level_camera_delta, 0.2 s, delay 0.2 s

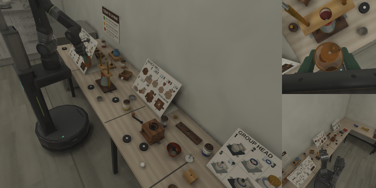R -378 713 1252, 37 93 6, 15 0 -99, 56. Base. Camera 982, 4 64 77, 100 -7 0

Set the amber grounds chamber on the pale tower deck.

R518502503500500500490 B500500500
